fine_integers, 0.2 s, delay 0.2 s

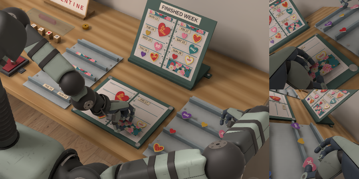R 511 -393 28, -21 32 -92, 84 54 0, 21, tips 13 16 90, 13 63 92, 6 36 62, -8 34 55. L 403 -123 14, -4 -37 -93, -99 14 -1, 19, tips 13 -16 91, 14 -59 92, 5 -36 57, -8 -35 51. Base. Camera -338 -545 1011, 63 34 -70, 47 -88 0
51067,-39277,2772,-13366,-24433,-2670,2099,1335,1606,9049,1345,6293,9178,553,3635,6207,-829,3383,5518,40347,-12313,1430,18585,-21486,3674,1898,1345,-1589,9110,1401,-5854,9174,544,-3639,5737,-835,-3476,5148,0,0,0

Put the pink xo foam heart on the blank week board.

51057,-39188,1374,-13392,-24488,-2617,2117,1364,1576,8978,1320,6319,9168,554,3651,6129,-830,3390,5463,40323,-12271,127,18555,-21409,3613,1604,1336,-1653,8971,1433,-5573,9084,542,-3639,5727,-833,-3426,5176,20,18,-2
